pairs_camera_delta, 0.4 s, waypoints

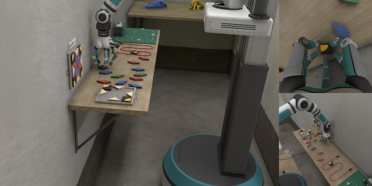R -191 -163 1702, -4 90 44, -100 -5 1, 53, tips 0 -34 147, 33 -10 147, 20 28 147, -20 29 147, -33 -10 147. Base. Camera 645, 4 -90 -44

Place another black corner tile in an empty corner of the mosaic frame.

position x=+3 y=+10 z=+4 rotation rx=+0.2 ry=-2.3 rz=-1.2 grip=+4 thumb thumb_x=+0 thumb_y=-2 thumb_z=+0 index index_x=+2 index_y=-1 index_z=+0 middle middle_x=+2 middle_y=+2 middle_z=+0 ring ring_x=-2 ring_y=+1 ring_z=+0 little little_x=-2 little_y=-1 little_z=+0 | base forward=+0 left=-1 turn_left=+0.0
